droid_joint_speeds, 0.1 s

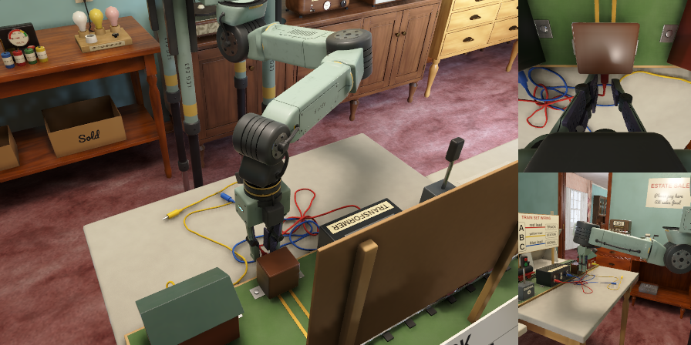R joints -22 99 94 84 81 87 114, 773 -200 56, 2 0 -100, 7 -100 0, 23. Torso joints 618. Base. Camera 1258 -431 650, -72 33 -61, 42 91 -1

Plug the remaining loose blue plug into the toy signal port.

[-0.11, 0.12, -0.13, 0.18, -0.10, 0.03, -0.43, 0.69, -0.001, 0.000, 0.000, 0.00]
